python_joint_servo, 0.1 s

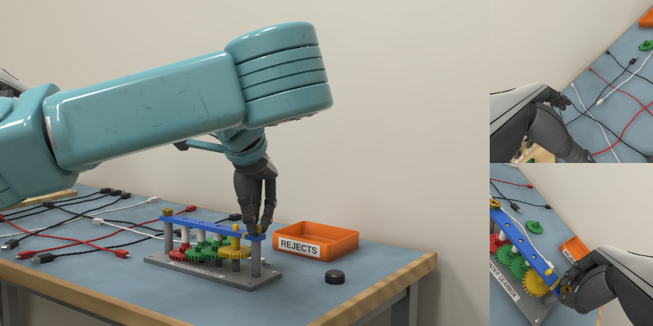R joints 133 58 -123 120 69 -54 59, 532 -243 97, 0 0 -100, 98 18 0, 7, tips 15 34 124, 25 56 126, 7 57 125. L joints 80 63 -33 129 73 -105 52, 460 292 205, 0 0 -100, -100 0 0, 96, tips 15 12 123, 21 -106 124, 4 -106 125. Torso joints 222. Base. Camera -270 -860 375, 77 61 -17, 62 -78 -1
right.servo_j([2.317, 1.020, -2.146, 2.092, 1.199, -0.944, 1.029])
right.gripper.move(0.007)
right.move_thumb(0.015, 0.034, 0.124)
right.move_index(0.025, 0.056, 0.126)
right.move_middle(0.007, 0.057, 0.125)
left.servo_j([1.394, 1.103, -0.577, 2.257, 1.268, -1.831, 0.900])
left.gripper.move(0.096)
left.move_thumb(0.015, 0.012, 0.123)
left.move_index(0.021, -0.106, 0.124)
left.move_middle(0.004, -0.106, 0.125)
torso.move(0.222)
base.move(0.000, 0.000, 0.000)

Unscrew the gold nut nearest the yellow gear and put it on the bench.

right.servo_j([2.288, 1.084, -2.124, 1.995, 1.506, -0.779, 0.390])
right.gripper.move(0.000)
right.move_thumb(0.016, 0.051, 0.118)
right.move_index(0.022, 0.043, 0.121)
right.move_middle(0.006, 0.048, 0.121)
left.servo_j([1.394, 1.104, -0.576, 2.260, 1.270, -1.832, 0.901])
